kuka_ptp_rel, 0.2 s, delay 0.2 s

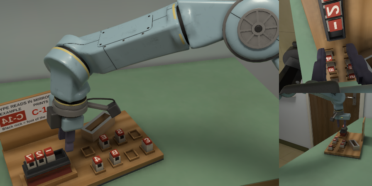R joints 20 61 22 56 -34 70 -61, 750 -107 917, 12 9 -99, 62 -79 0, 34. Torso joints 522. Base. Camera 519 396 1397, 13 -83 -55, -99 -16 0

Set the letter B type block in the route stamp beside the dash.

PTP_REL {A1 2.83, A2 -2.20, A3 -0.28, A4 8.29, A5 0.45, A6 -5.42, A7 1.71}
